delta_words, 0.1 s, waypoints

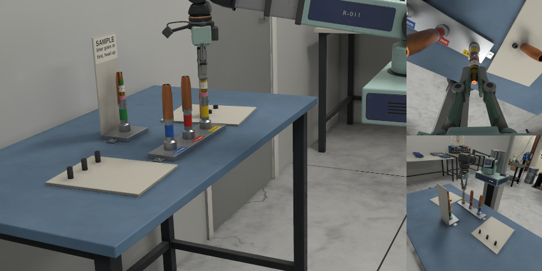R -19 373 1807, 0 100 0, -7 0 100, 10. Camera 1388, -1 29 96, 100 5 0

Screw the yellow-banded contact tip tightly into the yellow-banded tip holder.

R down 1 tipaway 0 open 13
